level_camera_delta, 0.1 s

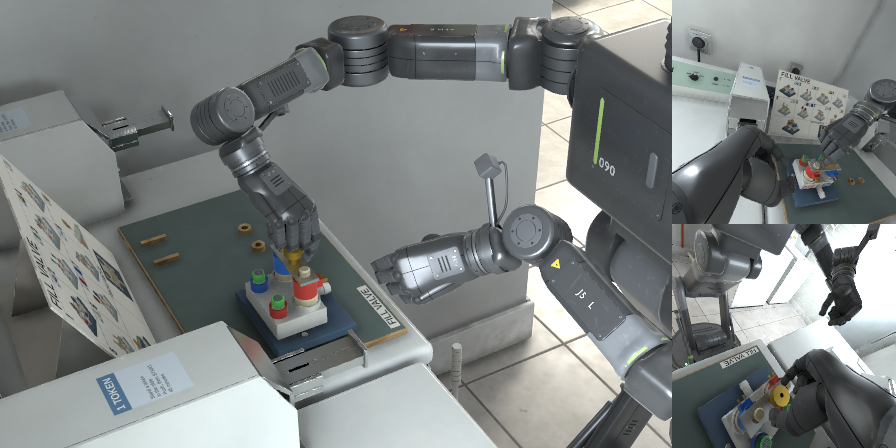R -94 999 1315, 0 100 0, 79 0 -61, 22, tips 15 21 125, 15 72 125, 7 44 74, -10 40 66, -22 39 59. L 43 927 1184, -43 58 69, 85 0 53, 6, tips 15 -31 124, 15 -63 126, 6 -43 74, -10 -40 66, -21 -39 59. Base. Camera 1141, -2 59 81, 100 3 0

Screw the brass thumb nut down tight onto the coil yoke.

R500500500500501500499t500502500i500498500m500500500r500500499l500500500 L499500499500500500501t500500500i500500499m500500500r500500500l500500500 B500500500
